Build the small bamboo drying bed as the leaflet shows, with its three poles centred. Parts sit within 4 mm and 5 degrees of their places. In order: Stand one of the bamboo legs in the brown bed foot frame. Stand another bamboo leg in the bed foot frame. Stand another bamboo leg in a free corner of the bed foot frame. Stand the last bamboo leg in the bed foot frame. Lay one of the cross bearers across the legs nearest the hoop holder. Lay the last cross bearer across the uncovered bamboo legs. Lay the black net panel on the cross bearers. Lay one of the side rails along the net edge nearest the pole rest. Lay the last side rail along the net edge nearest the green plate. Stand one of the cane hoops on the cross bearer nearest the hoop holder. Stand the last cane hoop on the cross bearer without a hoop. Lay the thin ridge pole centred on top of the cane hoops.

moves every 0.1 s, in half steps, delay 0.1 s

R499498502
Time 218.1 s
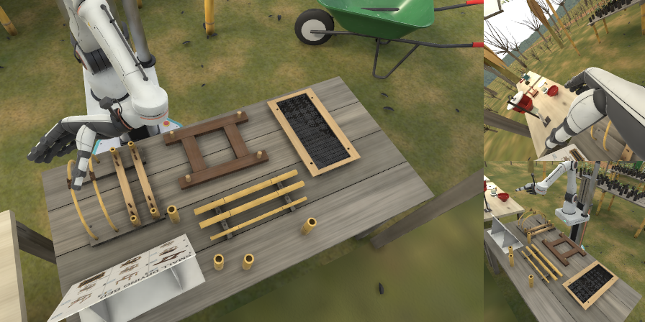C560 R394678343455538419416513553136t521485675i530648677m506649678r482650673l460647646e394616456

hold
Ri501500500m501500500r500485502l500497502
Ri503500500m502500500r501441491l502469509
R497500500i503500500m503500500r502417458l509424494
Rr503431425l510415454
Rr502470435l506447436
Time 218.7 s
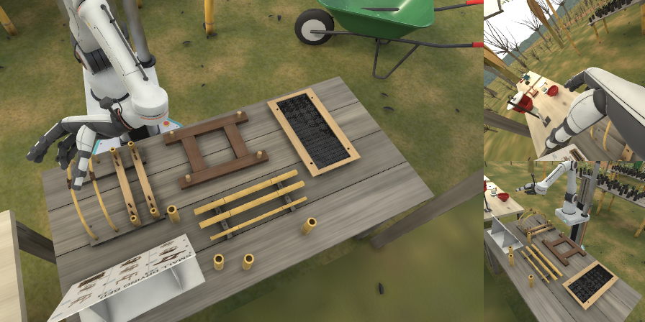C560 R394678343455538419416513553136t521485675i533648677m509649678r484562629l468568637e395616456

Rr501495467l501487453
Rr501500492l500501479
Rr501500497
Rl501501496 B500502500
Rr500500499l501501498 B500509500
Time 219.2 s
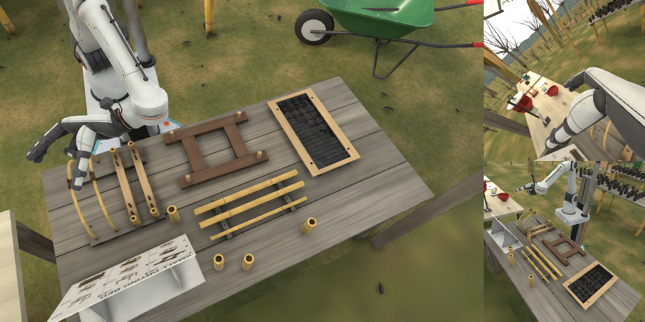C560 R394678343455538419416513553136t521484675i533648677m509649678r486557594l469555586e395616456

B500518500
Ri501500500 B499527500
Rl500500499 B499535500
B499543500
B499549500
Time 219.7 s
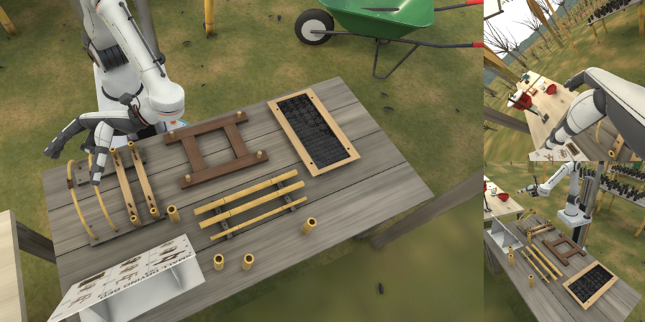C560 R409678349455538419416513553136t521484675i534648677m509649678r486557594l470556585e410616461

B498554500
B498559500
B498564499
B499566499
B499568500
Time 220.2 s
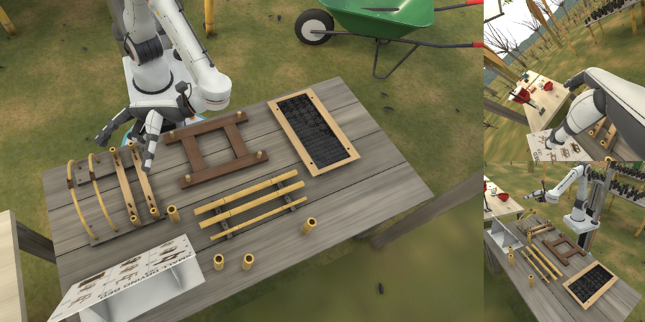C560 R440678360455538419416513553136t521484675i534648677m509649678r486557594l470556585e441616473

B498570500
B498567500
B498567500
B499563500
B499558500
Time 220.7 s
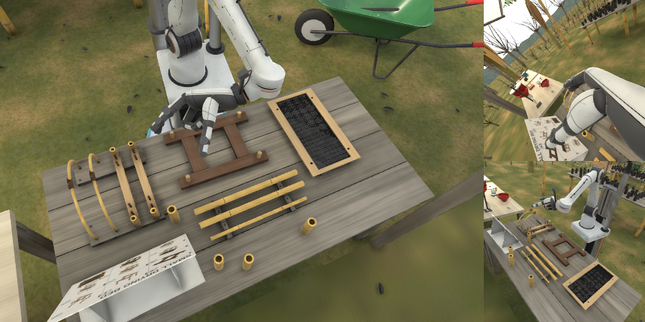C560 R475678373454537419416513553136t521484675i534648677m509649678r486557594l470556585e476616485

B499553500
B498547500
B499541500
B499533500
B499524500
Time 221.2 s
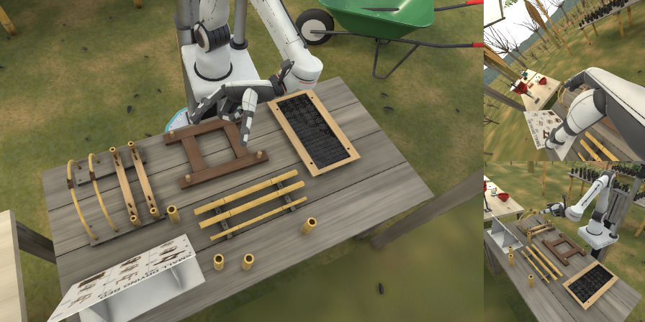C560 R500678382454537419416513553136t521484675i534648677m509649678r486557594l470556585e500616494

B499516500
B500508500
hold
hold
hold
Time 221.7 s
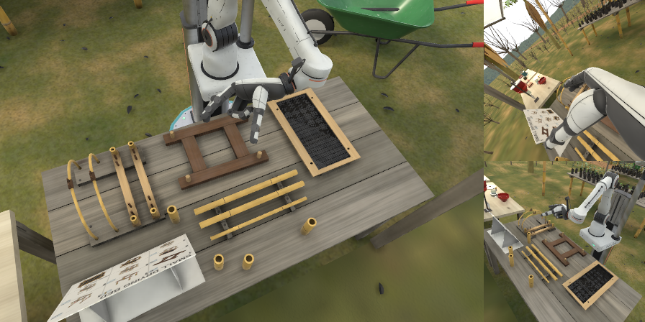C560 R502678383454538419416513553136t521484675i534648677m509649678r486557594l470556585e504616495

hold
R499496502t500504501i500493501m500496500
R500494500t500509501i500488501m500491500
R501494498t500511501i500486500m500488500
R504498498t500513500i500489500m500488500
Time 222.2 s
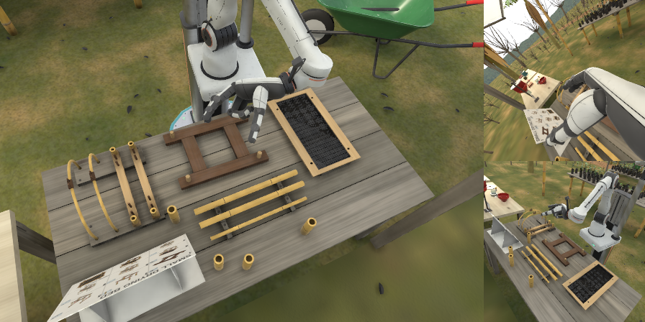C560 R503677382455538419416513553123t522493677i534636678m509640678r486557594l470556585e504616495

R511502496t500512500i500488500m500488500
R522508492500498500500t500512500i500487500m500488500
R545528479507492501500t500513500i500488500m500488500
R568546469514486501500t500512500i500488500m500488500
R574556464520480501500t500511500i500488500m500488500
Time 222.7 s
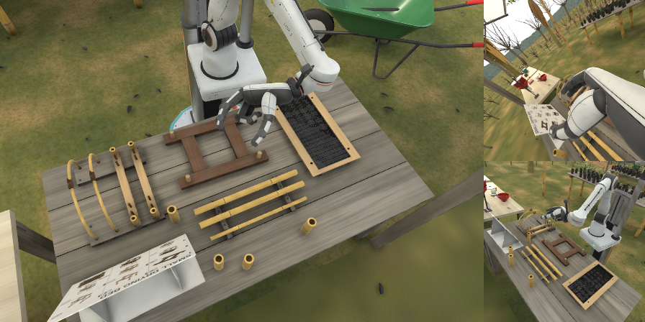C560 R514683378458542419414509549084t522513677i534616678m509621678r486557594l470556585e510619489

R573560466523476500500t500510500i500488500m500488500
R570562466526472500500t500510500i500490500m500488500
R570560466526472500500t500509500i500495500m500489500
R570562466526472500500t500509500i500497500m500495500
R569564468524472499500t500503500m500496500
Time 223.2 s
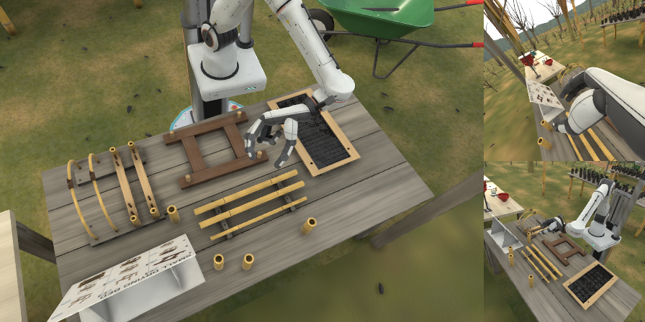C560 R534702368476560424405500530054t522528677i534603678m509603678r486557594l470556585e520625480

R569566465526470500500t500503500
R569566465526470500500t500502499i500497499m500497499r500500499
R567564464526472500500t500501500i500499500m501500500r499500500
R569566465527472498500t500501500r499500500
R566568465524472499500m500501500r500500501
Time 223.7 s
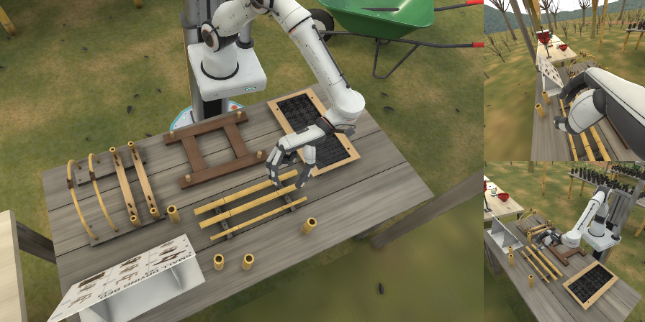C560 R555722358493577437400495505049t522531676i534601678m509601678r485557594l469556585e529634471

R566568465524472499500i500501500
R564570464524472499500
R564570464524472499500
R560572466524472499500
R557572466524472499500
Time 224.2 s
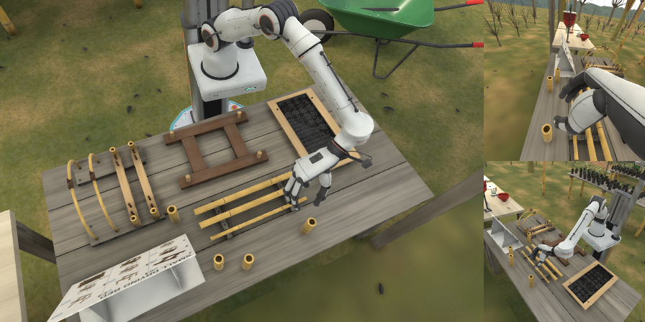C560 R574743349506590457402496480049t522531676i534602678m509602677r486557594l469556585e538650460

R547566473518478499500
R536556480511486499500
R519532489505492497500
R505512497
hold
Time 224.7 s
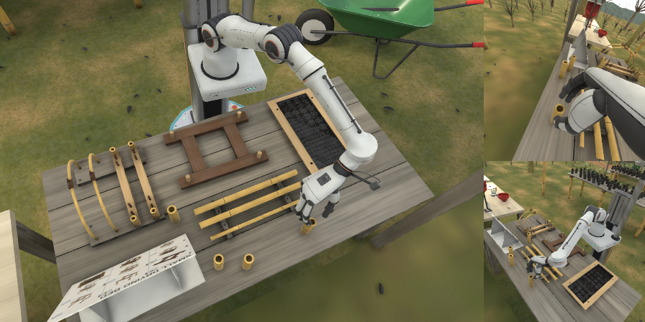C560 R583756345510594468405500469049t522531676i534602678m509602677r486557594l469556585e542661454

hold
hold
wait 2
R496496502
hold
hold
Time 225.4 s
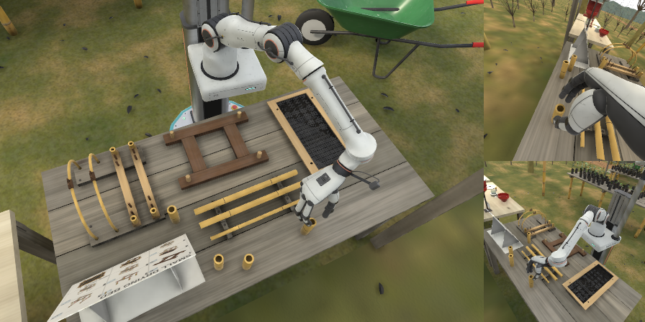C560 R582756345511594468405500468049t522531676i534602678m509602677r486557594l469556585e542661454

R496498502
hold
R497500500
R494512498
R488526496500502500500
R488538496
R490544497t500502500i500498500m500498500
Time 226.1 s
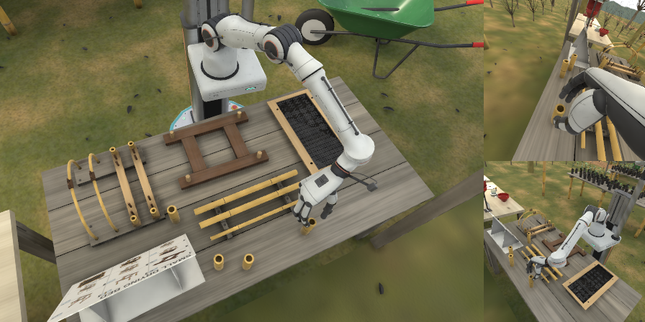C560 R581760344510594468405500469049t522531676i534602678m509602677r486557594l469556585e542663453

R493544499500500500500t500503500m500499500r500500499
R496538499t500501500
R497526500t500504500i500495500m500496500
R496518502
R499506502500500500500t499504500i500495500m500496500
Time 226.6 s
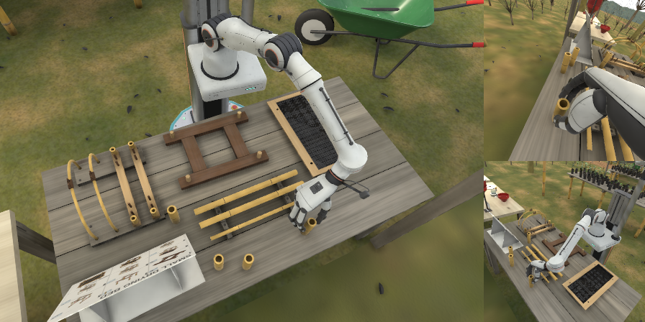C560 R580771344510594468405500469040t522536676i534596678m509598677r486557594l469556585e543668451

Rt499503500i500495500m500496500
Rt500503500i500495500m500496500
R496498502t500503500i500495500m500496500
Rt500504500i500495500m500496500
R497498500t500500501i500495500m500496500
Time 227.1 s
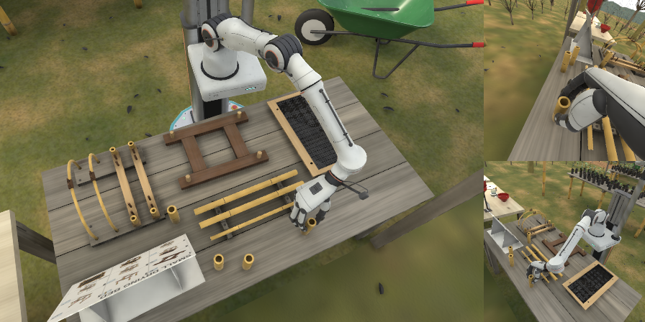C560 R580772344510594468405500469030t521540677i534590678m509592677r486557594l469556585e543668451

Rt500499500i499500500m500496500
Rm500496501
Rm500496500
R499490502t501508499i500496499m500499499
R498480503t501516496i500492498m500496497r500501496l501501497
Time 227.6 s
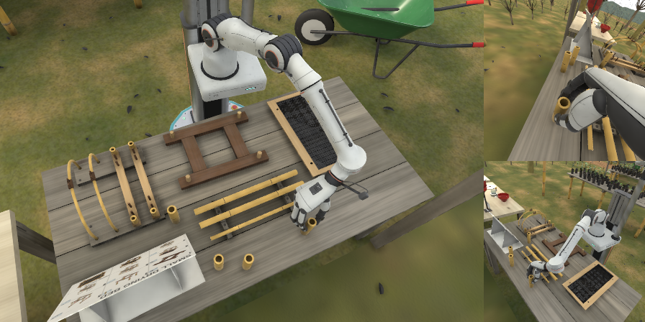C560 R580771344510594468405500469028t521539677i533589678m509587678r486557594l469556585e543668451

R495466506t501517496i499491498r500500496l501501496
R489456514t502517495i499490497m500494497r500500496
R477448535t502517496i498489497m500493497r500500496l501501497
R466446560t502519495m499492497r500500496l501501497
R455448576502500501500t503521494i498488496m499491496r500501496l501501497
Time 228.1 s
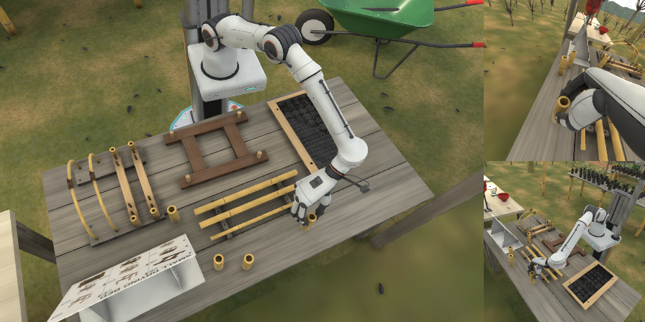C560 R577761349510594468405500469025t521542676i534588678m509587677r486557588l470557579e539654457

R449456587t503524493i498487496m499490496r500501496l500501497
R445466592504500501500t503525493i497486496m500489496r500501496l500500497
R446474595r499501496l500501497
R443478595505502504500i497486495l500501497
R444482596i498485495r499502498
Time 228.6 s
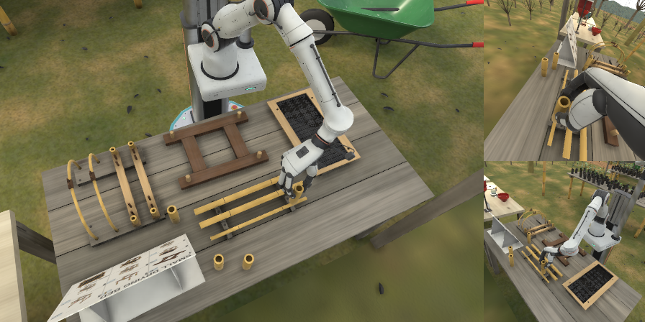C560 R562751376510595469405500469024t521543676i533588678m509587677r486558581l469559574e528632473

R444486596
R443488598504500501500
R443490595506500502500t504525492r500502498l500500499
R444494593
R444500596
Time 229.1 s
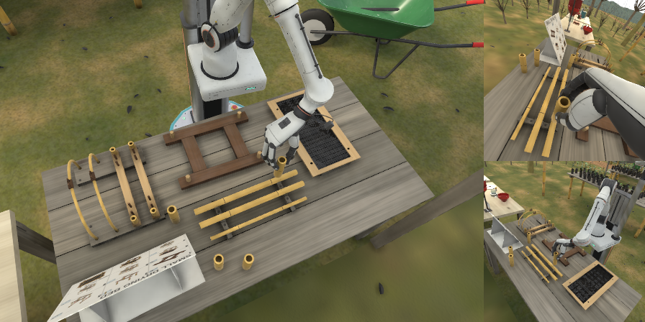C560 R549748400510595471405500469024t521542676i534588678m509587677r486560580l469559572e515620490

R446504595504502501500
R448512589
R455520576503500502500
R473518547
R488512519504500501500
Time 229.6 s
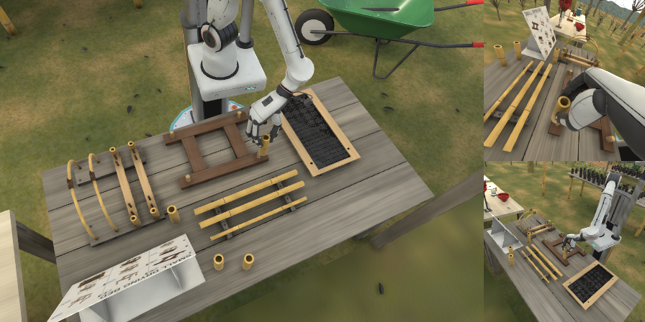C560 R536752424509595471405500469024t521542676i534588678m509587677r486561579l469559572e506615501

R495508503
R497504500t503518495i498489496m500492496
Rt503517496m500493497
hold
Rt503517495i498489497
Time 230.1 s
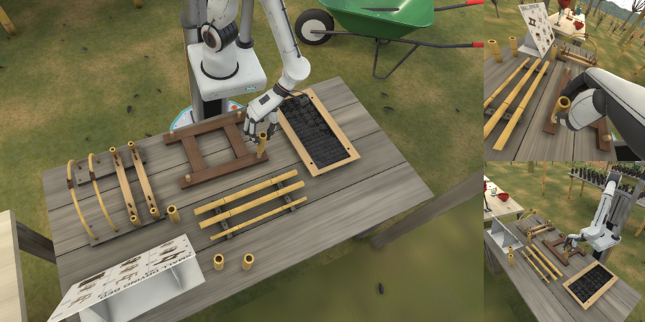C560 R535753424509596473405500469024t521542677i534588678m509587677r486561579l469559572e507615500

hold
hold
hold
R500500500
hold
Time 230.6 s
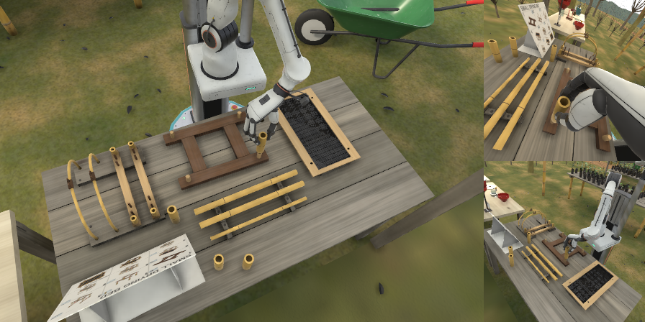C560 R535753424509596473405500469024t522542676i534588678m509587677r486561579l469559572e507615500

hold
hold
R499502502499500502500
R499506502496500502500
R500510503494500501500
R500510503494500501500
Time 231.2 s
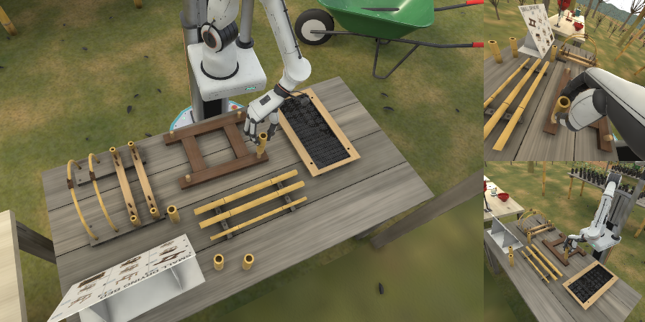C560 R536754424508595471405498469024t522542676i534588678m509587677r486561579l469559572e509616499

R502510501
R500510500497500500500
R497510500
R497510500
R497510500
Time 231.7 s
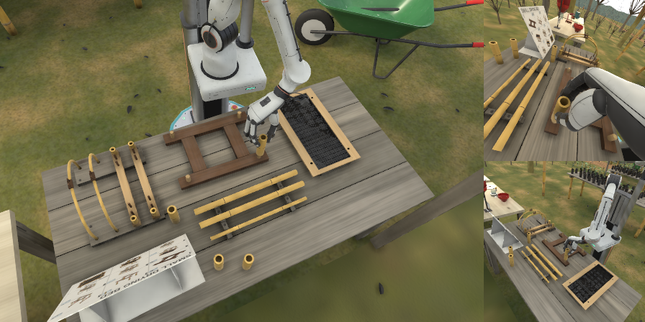C560 R536758424507595469405497469024t522542676i534588678m509587677r486561579l469559572e512617497

R497510500
R497510500
R499510502
R499510502
R497510500
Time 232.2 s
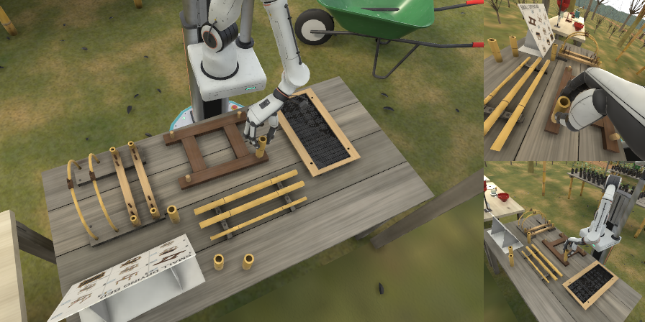C560 R536761425507595469405497469024t522542676i534588678m509587677r486561579l469559572e514618496

R497510500
R497508500
R500508500
R500510500
R499510502
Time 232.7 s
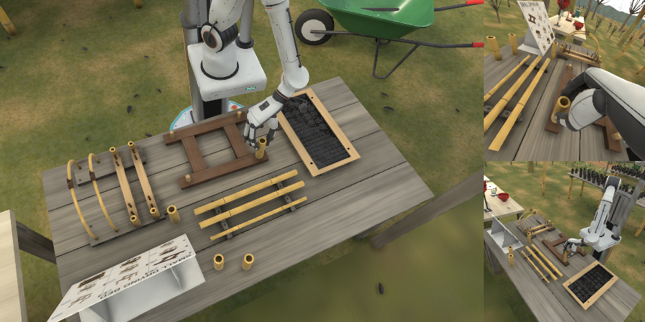C560 R536764425507595469405497470024t522542676i534588678m509587677r486561579l469559572e516619494

R497510500
R497510500
hold
R497498500t503519495i497487496
Rm499492497
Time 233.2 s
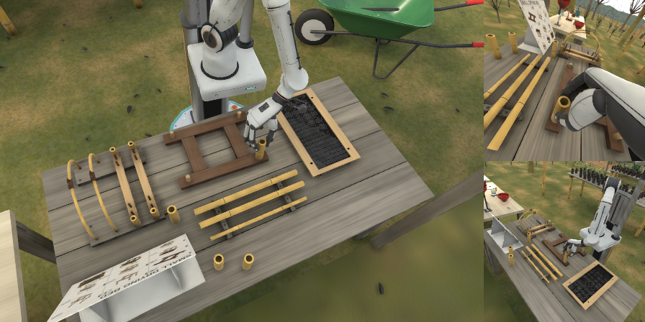C560 R536765425507595469405497469024t522542676i534588678m509587677r486561579l469559572e517620493

hold
hold
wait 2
Rt501513497i499491497m500495498
R499498502t500503499i500498499m500499499
Rt500499500i500501500m500501500
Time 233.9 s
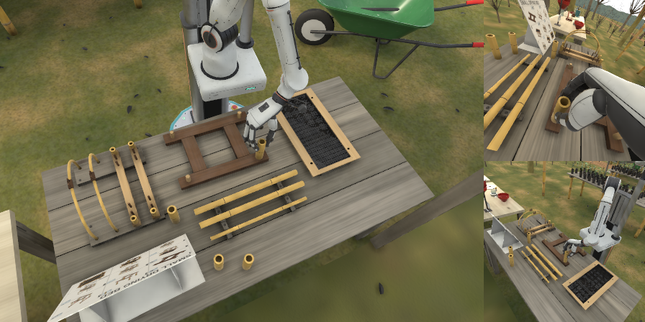C560 R536765425507595469405497469025t522541677i534588678m509587677r486561579l469559572e517620493

Rt500499500i500502500m500502500
R498498499t500499500i499502500m500502500
Rt500498500i499502500m500503500
Rt500493500i500508500m500508500r500499502l500499502
Rt500491500i500511500m500512501r501495505l502496504
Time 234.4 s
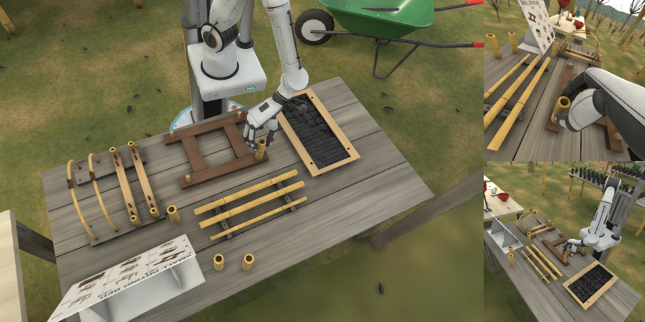C560 R536765424507595469405497469031t522538677i533592678m509590677r486561579l469559572e517620493

Rt500494500r500497509l501499506
Ri500504500r500499505l501499504
R499496502r500500503l500501506
R497482500r500500503l501498506
R497466500
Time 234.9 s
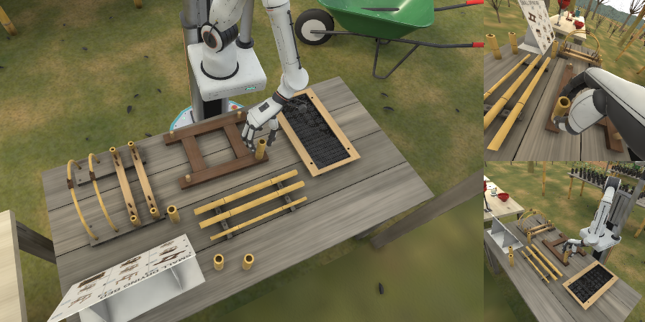C560 R536764425507595469405497469049t521531677i533602678m509601678r486557587l469557580e516619494

R497448500r500500503l500500502
R498436496r500500503l500500501
R496446486r500500503
R490460471r500500503
R481468444499504502500
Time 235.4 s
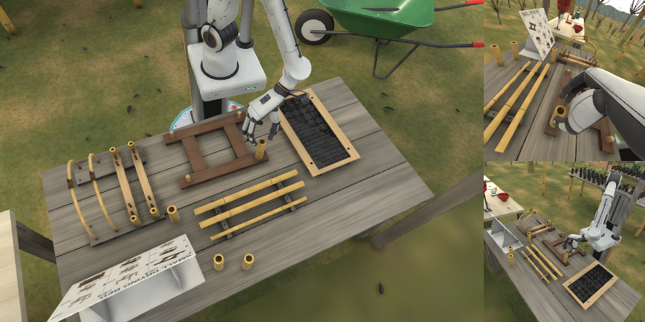C560 R535751423507595469405497469049t521531677i533602678m509601678r486557593l469555584e506615501

R473468418497510500500
R469474404496514499500
R466484402496514499500
R467490397496514499500
R467494397494514501500
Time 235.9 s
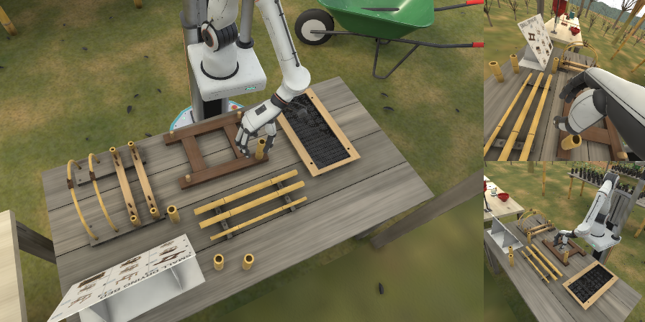C560 R526744396505594467402498480049t522531677i533602678m509601678r486557594l470555584e508618491

R467496397494514501500
R467500397494514501500
R465502396493516499500
R467504397493516499500
R467506397496514499500
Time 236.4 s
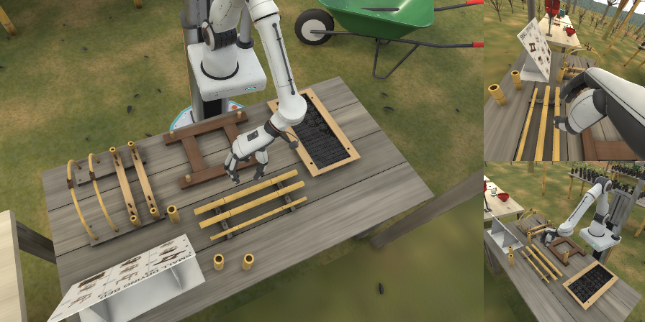C560 R518744370501593464400498493049t522531677i533602678m509601678r486557594l470555584e511626472

R467508397496514499500
R465508399493514499500
R467510400493514499500
R468514401494514501500
R470516400494514501500
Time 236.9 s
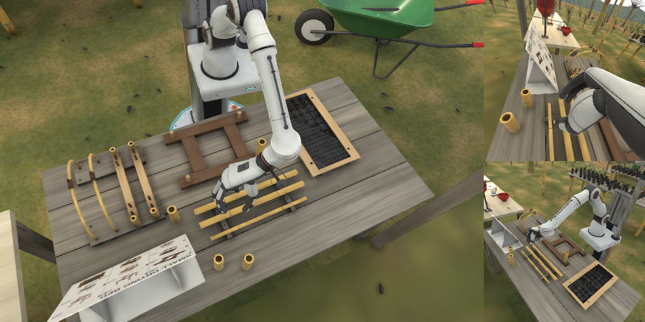C560 R507747339496592462400499508049t522531677i533602678m509601678r486557594l470555584e512642452

R470518402494512498500
R470520405494512498500
R473522418494510501500
R478524431494508501500
R483524441496506499500
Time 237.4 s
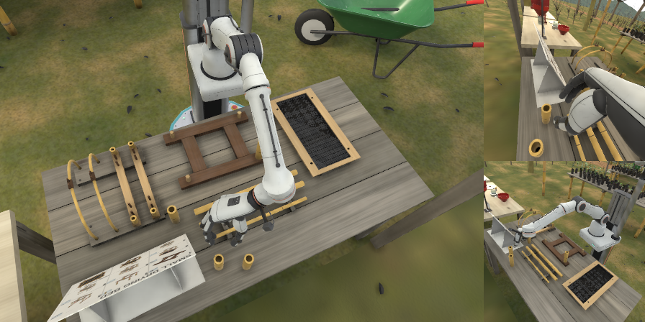C560 R499753315492592461402499519049t522531677i533602678m509601678r486557594l470555584e512667435

R487520462496504499500
R494514482
R499506494
R501504498
hold
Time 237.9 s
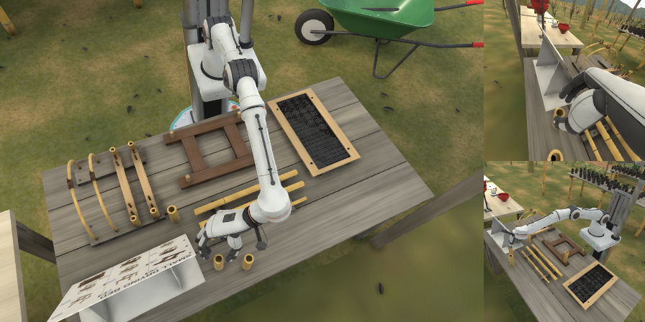C560 R497756309491591460402500521049t522531677i533602678m509601678r486557594l470555584e511677431

hold
hold
hold
hold
R499496504
hold
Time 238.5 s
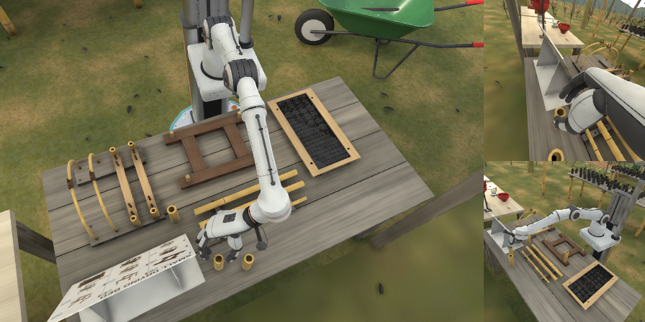C560 R497757309491591459402500521049t522531677i533602678m509601678r486557594l470555584e511676431

R500498503
hold
hold
R500510503
R502524501
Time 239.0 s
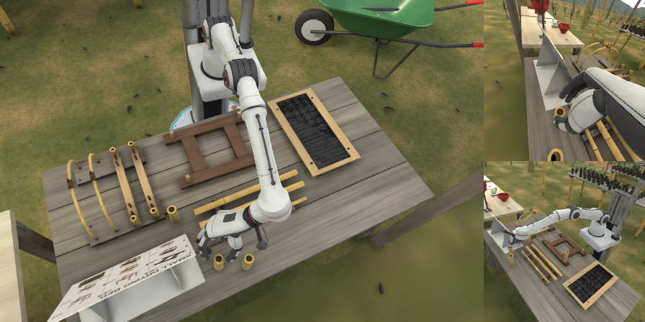C560 R498758310491591459402500521049t522531677i533602678m509601678r486557594l470555584e512677431

R502538501
R500542500t500502500i500498500m500499500
R500542500t500504500m500498500r499500499
R499538502t500502500i500498500r499500500
R500528503t500504500i500495500m500495500
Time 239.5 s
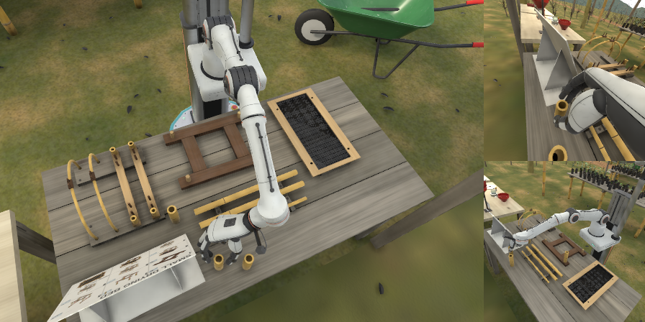C560 R498770309491591459402500521044t522534677i533600678m509599678r486557594l469555584e512684430

R500518503t500504500i500495500m500495500
R499508502i500495500m500495500
Rt499504500i500495500m500495500
Rt499504500i500495500m500495500
Rt500504500i500494500m500495500
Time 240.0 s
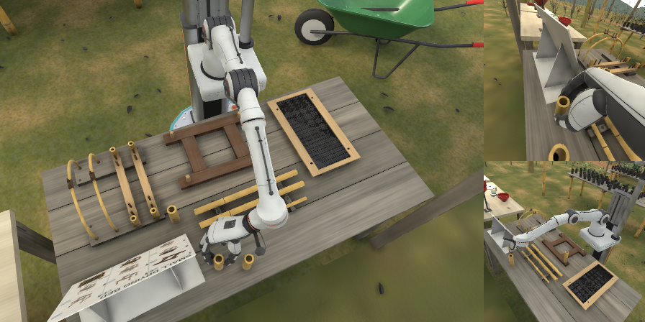C560 R498772309491591459402500521031t521540677i533592678m509592678r485557594l469555584e512685429

Rt500504500i500494500m500495500
Rt500504499i500498499m500498499
Rt501514496i499494498m500495497r500501497l501501498
Rt502524492i498490496m500491495r500500496l501501496
R499496502t503526492i498488496m500489495r500500496
